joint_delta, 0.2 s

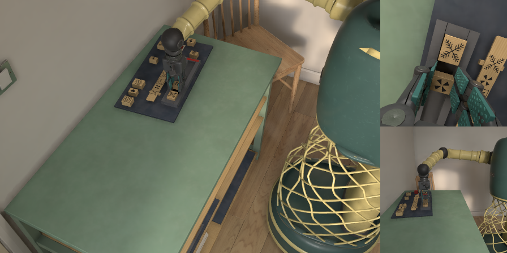R joints 98 21 74 93 97 77 -20, 755 54 58, -1 0 -100, 100 0 -1, 34. Torso joints 574. Camera 231 1181 1272, 25 -59 -77, -94 -35 -3

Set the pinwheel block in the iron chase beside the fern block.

R497500498501497496502490
